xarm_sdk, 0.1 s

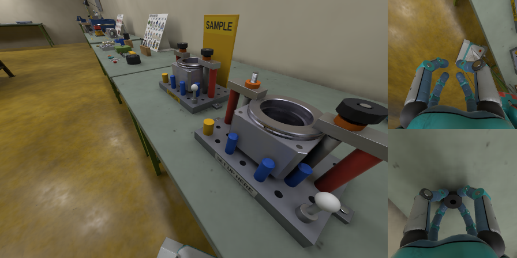R 566 -404 833, 0 -1 -100, 12 99 -1, 27, tips 0 -19 123, 21 0 122, 0 22 122, -20 0 123. L 314 444 1109, 1 0 -100, 88 -47 0, 24, tips 0 19 123, 19 0 123, 0 -19 123, -19 0 124. Base. Camera 157 26 1033, 71 23 -66, 31 -95 0
right.set_servo_cartesian([565.7, -403.6, 833.2, -179.7, -0.1, 172.9])
right.set_gripper_position(182)
right.move_thumb(0.0, -18.9, 122.8)
right.move_index(20.9, 0.0, 122.0)
right.move_middle(0.0, 21.5, 122.3)
right.move_ring(-19.7, 0.0, 122.6)
left.set_servo_cartesian([313.5, 443.7, 1109.4, 179.8, -0.2, 62.1])
left.set_gripper_position(163)
left.move_thumb(0.0, 18.9, 122.8)
left.move_index(18.9, 0.0, 123.4)
left.move_middle(0.0, -18.7, 122.9)
left.move_ring(-19.3, 0.0, 123.5)
base.move(0.0, 0.0, 0.0)

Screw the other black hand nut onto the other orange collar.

right.set_servo_cartesian([565.7, -403.5, 833.2, -179.7, -0.1, 172.9])
right.set_gripper_position(81)
right.move_thumb(0.0, 2.1, 110.1)
right.move_index(-7.2, 0.0, 104.7)
right.move_middle(0.0, -8.4, 103.7)
right.move_ring(10.3, 0.0, 103.0)
left.set_servo_cartesian([313.6, 443.7, 1109.4, 179.8, -0.2, 62.1])
left.set_gripper_position(167)
left.move_thumb(0.0, 19.0, 122.8)
left.move_index(19.1, 0.0, 123.4)
left.move_middle(0.0, -18.8, 122.9)
left.move_ring(-19.4, 0.0, 123.5)
base.move(0.0, -0.1, 0.0)
